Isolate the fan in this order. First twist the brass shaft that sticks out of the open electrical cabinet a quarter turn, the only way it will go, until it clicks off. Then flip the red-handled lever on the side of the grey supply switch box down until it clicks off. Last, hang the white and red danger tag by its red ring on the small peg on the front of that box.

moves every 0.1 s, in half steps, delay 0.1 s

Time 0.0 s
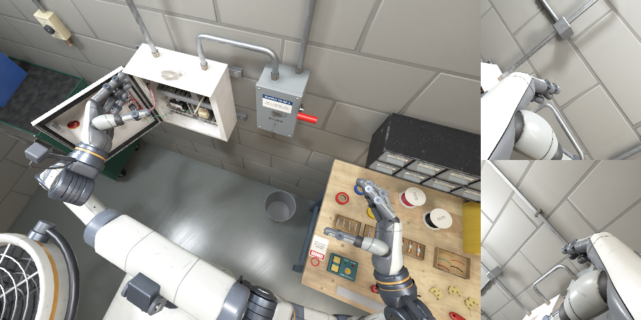C566 R542624277421495561560471575096t515488623i521606624m504606625r487607622l472604602e554699209 L434602334581497558558503419096t515512623i521394624m504394625r487393622l472396602e363649305

hold
R500504500 L500504500
R500512500e500510500 L500512500e500510500
R500522500e502522499 L500522500e501522502
R500532500e502532499 L500532500e501532502
R500540500e500540500 L500540500e500540500
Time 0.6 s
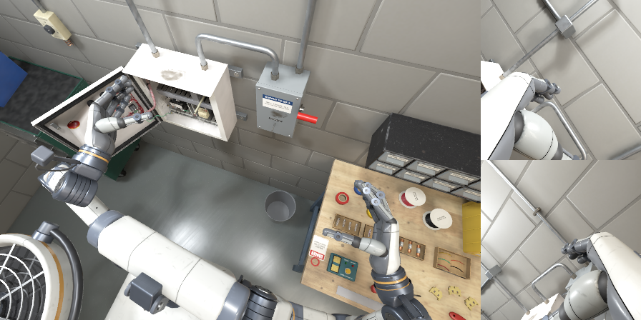C566 R542628277421495561560471575096t515488623i521606624m504606625r487607622l472604602e554703209 L434606334581497558558503419096t515512623i521394624m504394625r487393622l472396602e363653305

R500550500e497550502 L500550500e496546498
R500550500e496550501 L500550500e495548496
R500544500e498544501 L500544500e499544498
R500542500e500542500 L500542500e500542500
R500542500e500540500 L500542500e500542500
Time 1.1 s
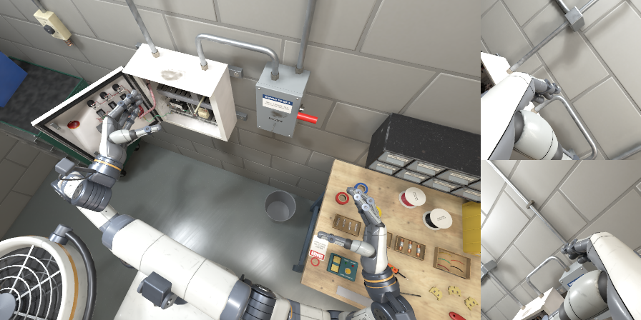C566 R542640277421495561560471575096t515488623i521606624m504606625r487607622l472604602e553714209 L434618334581497558558503419096t515512623i521394624m504394625r487393622l472396602e362663305

R500542500e500542500 L500542500e500542500
R500542500e500542500 L500542500e500542500
R500540500e502540499 L500540500e501540502
R500540500e500540500 L500540500e501540502
R500540500e500540500 L500540500e501540502
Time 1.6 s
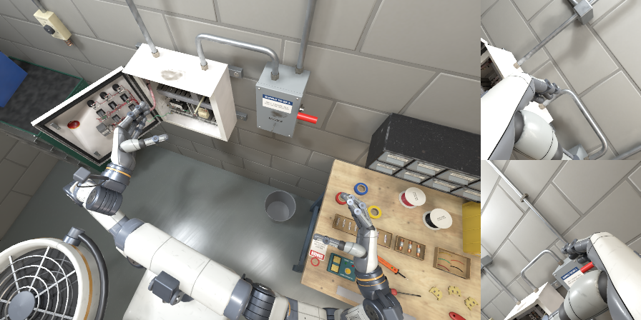C566 R542653277421495561560471575096t515488623i521606624m504606625r487607622l472604602e553727209 L434631334581497558558503419096t515512623i521394624m504394625r487393622l472396602e362677305

R500540500e500540500 L500540500e500540500
R500540500e500540500 L500540500e500540500
R500538500e500538500 L500538500e500538500
R500538500e500538500 L500538500e500538500
R500538500e502536499 L500536500e500538500
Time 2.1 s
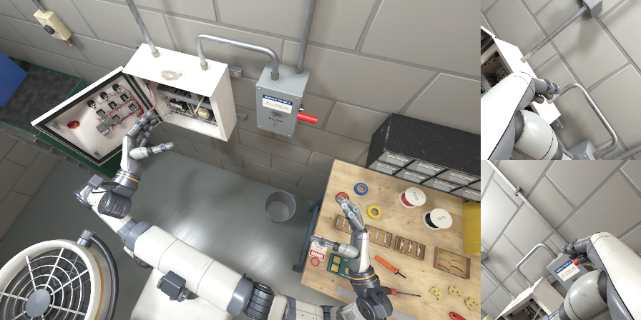C566 R542663277421495561560471575096t515488623i521606624m504606625r487607622l472604602e553738209 L434641335581497558558503419096t515512623i521394624m504394625r487393622l472396602e362687305

R500540500e502538499 L500538500e500540500
R500540500e501540502 L500540500e500540500
R500540500e501540502 L500542500e500540500
R500532500e504532499 L500534500e504536502
R500524500e506524498 L500524500e505528504
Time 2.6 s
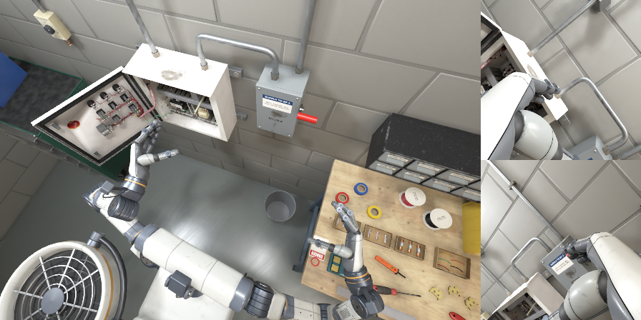C566 R542674277421495561560471575096t515488623i521606624m504606625r487607622l472604602e553749209 L434652334581497558558503419096t515512623i521394624m504394625r487393622l472396602e362698305

R500512500e504512499 L500510500e504514502
hold
L500502500
hold
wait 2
Lt507496501i500497499m500499500
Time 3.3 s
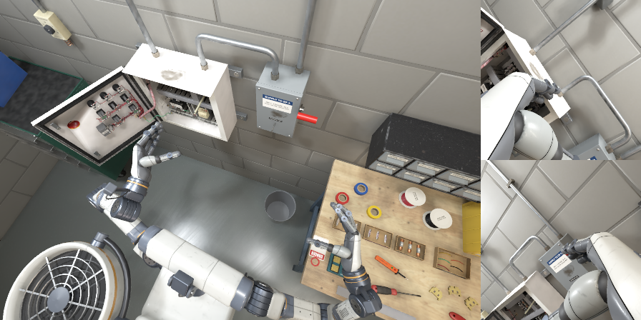C566 R542675277421495561560471575096t515488623i521606624m504606625r487607622l472604602e554750209 L434653335581497558558503419096t515512623i521394624m504394625r487393622l472396602e363700305

Lt537474501i501491496m500491499r500496499
R500500500 Lt557443487i503475486m500478495r499487495l497496497
Lt548419466i505470479m500462483r497472485l494491493
Lt508414454i504473478m500466480r496470480l490484486
Lt485441465i503485485m500479484l491484485
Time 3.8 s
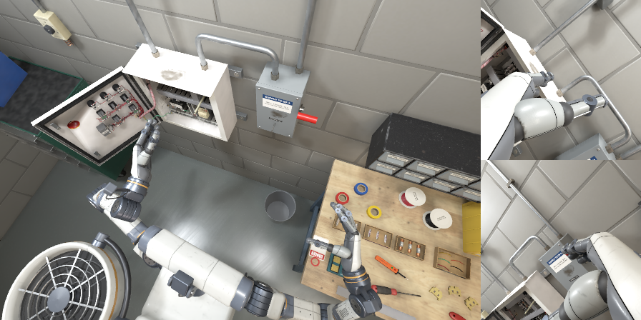C566 R542675277421495561560471575096t515488623i521606624m504606625r487607622l472604602e554750209 L434653335581497558558503419052t580427592i525365606m504355610r485365607l466388597e363700305

Li501495495r498491492l495493493
Lt488492497i501498497m501500499l498498497
Lt494502506i501507506m500524517r500512510l499502501
Lt491511513i502517513m501581518r503558522l502526513
Lt485517516i502523515m501605478r506597495l511566505
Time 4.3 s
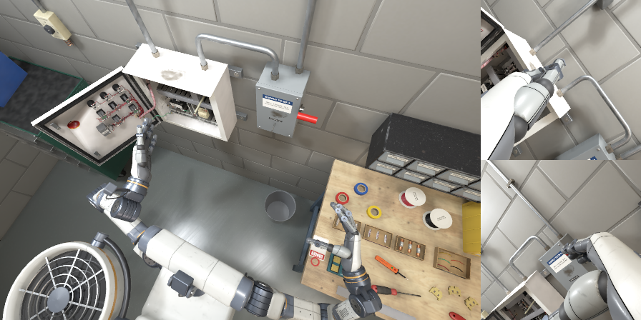C566 R542675277421495561560471575096t515488623i521606624m504606625r487607622l472604602e554750209 L434653335581497558558503419011t555403584i527371611m504384624r484379615l462389597e363700305

Lt479517511i502517509m501576442r506586452l516576470
Lt483512507m501528447r502542440l511547450
Lt491503499i501502500l507513464
Lt498502500m500500493
Rt500501500i500499500m500499500r500499500l500499500 Lt500503500r500499497l501499495
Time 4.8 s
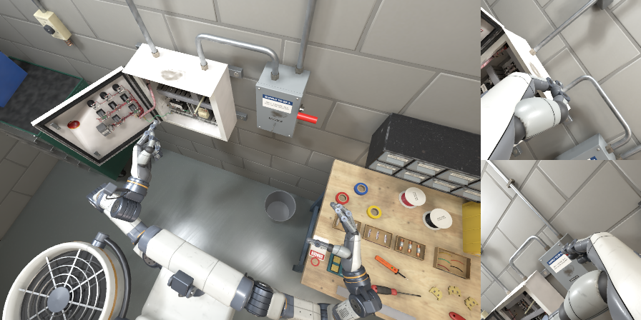C566 R542675277421495561560471575096t515488623i521606624m504606625r487607622l472604602e554750209 L434653335581497558558503419000t533419594i529393624m506460565r490463560l478464558e363700305

R498500504502502499500t500512501i500488501m500488500r500488500l500491505 L504504502500502500500t500501499i500498498l501500498
R496500508504504495500t500512501i500486501l500492504 L509508506500506500500t499502500i500497498l500500498
R493498518506506488500t500514501i500487500m500488500r500489500 L518518514500514500500t499501500i500496498l500499499
R490496530508512481500t500511500i500490500m500488500r500488500l501489503 L528528521498520501500l500499499
R486496541510516477500t500506500i500495500m500495500r500495500l500494502 L539540528498526501500
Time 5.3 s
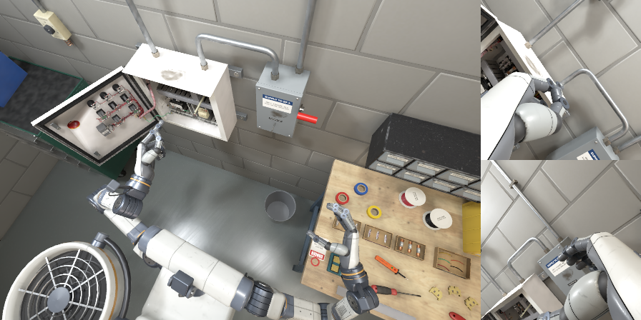C566 R541675281424499565561463570069t515505625i521588625m504590625r488590622l473591609e554749209 L438657337586498550550503414000t533422594i528394624m505460564r490462559l478463555e361704305

R482494546515518474500t500504500i500497500m500495500r500496500l500496501 L548550537498530501500
R480494547516518471500t500505500i500497500m500499500r500497500l499501499 L548556544498528501500
R482496549516520471500t501516499i500492500m500496500 L549564548498522501500
R484496549514522472500t500505500i500496500m500498500 L543570550498514501500
R484494552512522473500t500496500i500502500 L537576552498504504500
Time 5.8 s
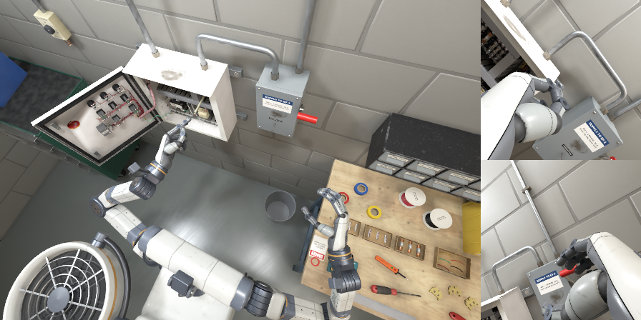C566 R536674295437507578558438553049t516518624i521580625m504584625r488585622l473583611e557744209 L451673348595500530530501405000t533422594i528394624m505460564r490462559l478463555e358713303

R485494554511524474500 L528582551498494504500
R488494554511526474500 L520586547498486501500
R489492548508524477500t500498500 L510578537498480501500
R490492543506522478500e515458516 L503566528498478501500e514512515
R493492538506522481500t500499500e512464523 L498554521498478501500
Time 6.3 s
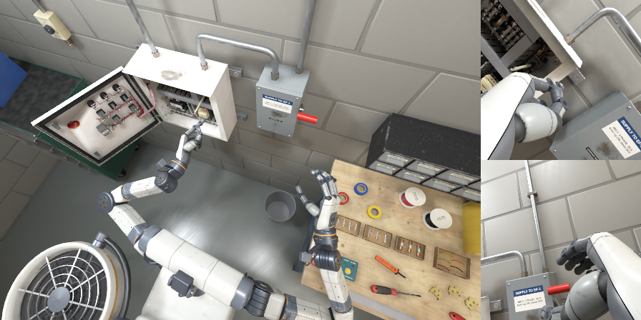C566 R533672308457513589551421536059t515510624i521584625m504584625r488585622l473583611e561730209 L456694359591502542542500409000t533422594i528394624m505460564r490462559l478463555e361718307

R495494534504520485500e511468524 L496546515500480500500
R497498530502516489500 L496538511500482500500
R498498527502514489500 L492532509498482501500
R496498528500514490500 L493530508498482501500
R494498532498516487500 L492534509498482501500
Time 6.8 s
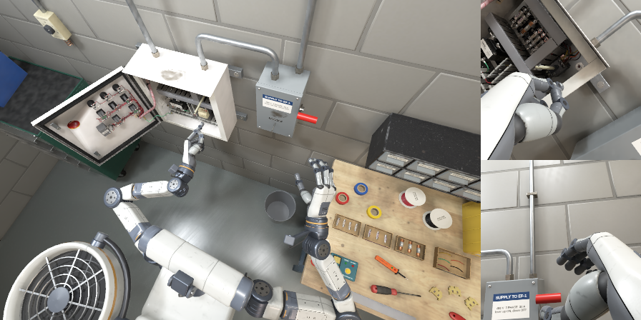C566 R533671317473515595546415526060t515509624i521584625m504584625r488585622l473583611e563727219 L454704363582503557557500418000t533422594i528394624m505460564r490462559l478463555e365721311

R492498543492522483500 L490542510498478501500
R492498553488528481500 L490540510500478500500e526530518
R490498557487530480500 L493530508500484500500e522530513
R491498554486530481500 L495516504498490501500e513522508
R493498550483528480500 Le506506505
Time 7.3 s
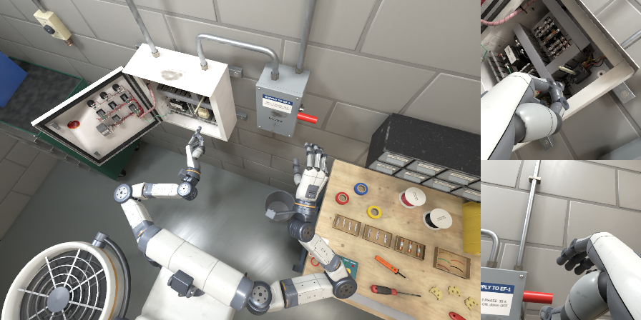C566 R532670330501527596537410524060t515509624i521584625m504584625r488585622l473583611e562726244 L451712366572504569569500428000t533422594i528394624m505460564r490462559l478463555e370728315

R492498546480526483500
R491498544477524482500
R490498540475522484500
R492500539472520483500
R492500539474520485500
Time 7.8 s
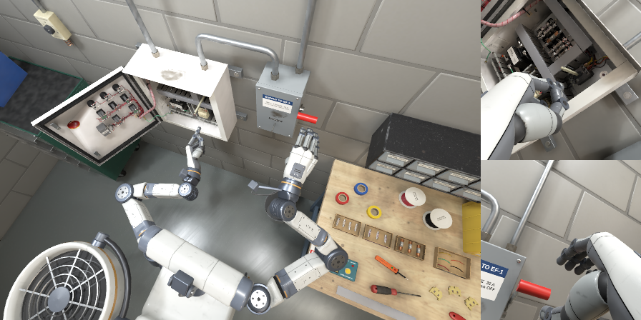C566 R531670342528544585529411536060t515509624i521584625m504584625r488585622l473583611e555715262 L451712366572504569570500428000t533422594i528394624m505460564r490462559l478463555e370727315

R491500534478518487500
R493500528482514489500
R496500518487510492500
R499500508492506496500 L500500500
R500500503
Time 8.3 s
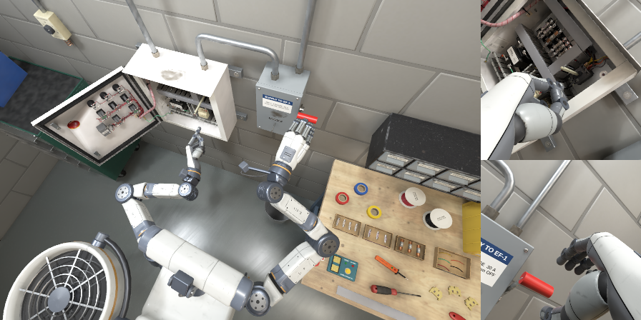C566 R530670348542553573527415546060t515509624i521584625m504584625r488585622l473583611e548708269 L451712366572504569569500428000t533422594i528394624m505460564r490462559l478463555e370727315

hold
hold
L490502507
L480502517e484504485
L466500531e470508473
L454500542e465496466
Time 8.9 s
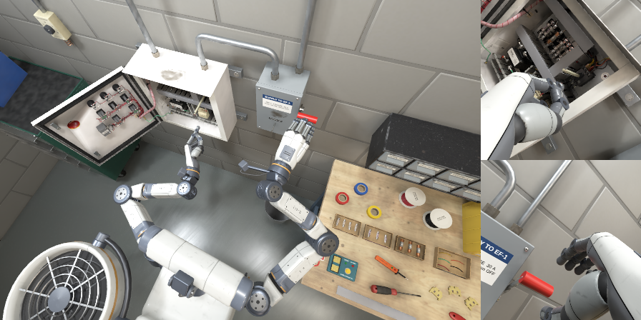C566 R530670348542553573527415546060t515509624i521584625m504584625r488585622l473583611e548708269 L449713367572504569569500428000t533422594i528394624m505460564r490462559l478463555e368728313

L447500550e460486463
L448500547e464484465
L458500537
L474502522
L490500510
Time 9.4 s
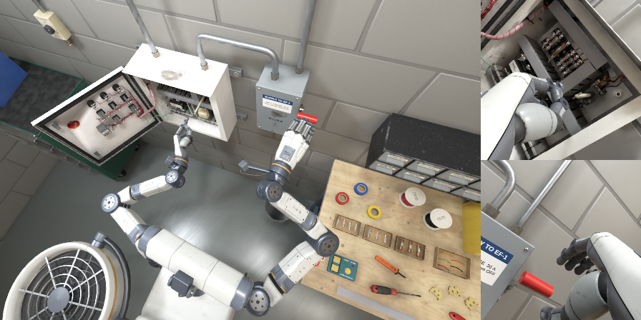C566 R530670348542553573527415546060t515509624i521584625m504584625r488585622l473583611e548708269 L436713380572504569569500428000t533422594i528394624m505460564r490462559l478463555e359725304

hold
hold
L510498510
L521498522
L530498530
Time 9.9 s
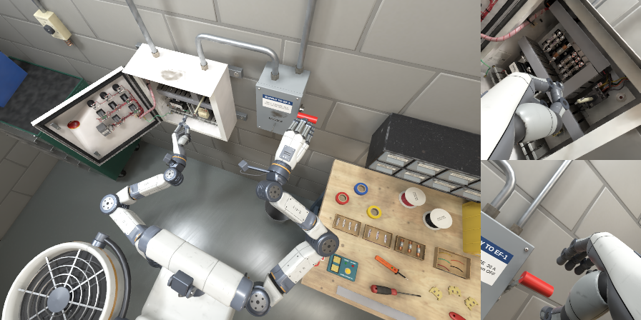C566 R530670348542553573527415546060t515509624i521584625m504584625r488585622l473583611e548708269 L436713381572504569569500428000t533422594i528394624m505460564r490462559l478463555e360726305

L535498534
L537498522
L536500508e538522527
L533500498e533528520
L530500490i501497498e529528516
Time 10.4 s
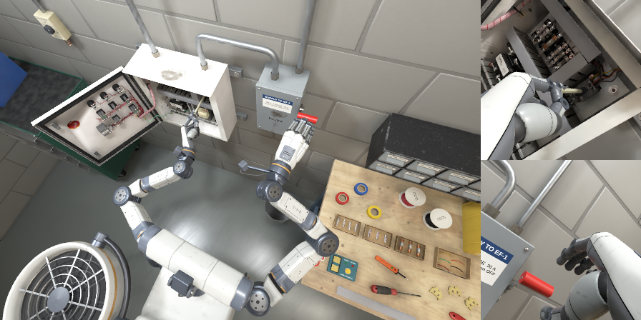C566 R530670348542553573527415546060t515509624i521584625m504584625r488585622l473583611e548708269 L446712387572504570570500428000t533422594i528391623m505460564r490462559l478463555e370732314

L532500489i501499499e528522514
L532500489i501501499e523518510
L527500490i500510502
Li501509501
hold
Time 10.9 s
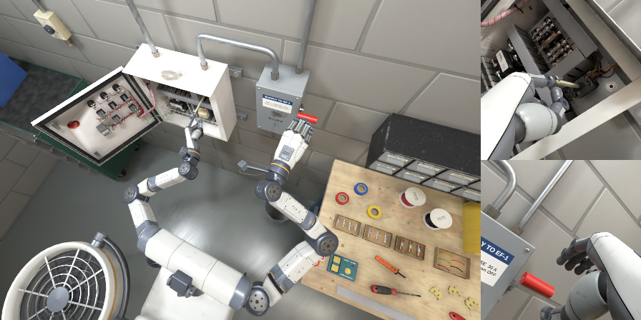C566 R529670348542553573527415546060t515509624i521584625m504584625r488585622l473583611e548708269 L449712386570504571571499430000t533422594i529381618m505460564r490462559l478463555e374735316

Li501507501
L512496493i501509502
L516494491i501510503
L518494491i502511504
L523494490i502511505
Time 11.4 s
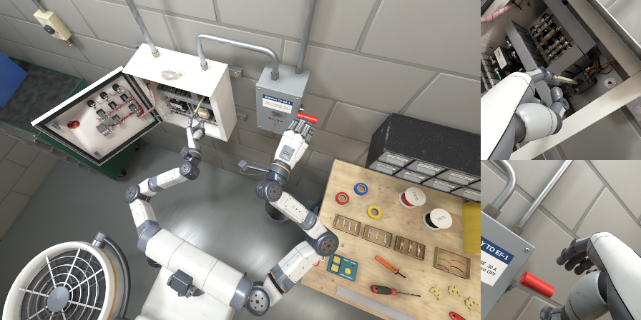C566 R530670348542553573527415546060t515509624i521584625m504584625r488585622l473583611e548708269 L450712386571504570570499429000t533422594i528383615m505460564r490462559l478463555e375736317

L526492488i502513506
L530492487i502515507
L533490488i502517508
L536490485i502518509
L539490486i502521510
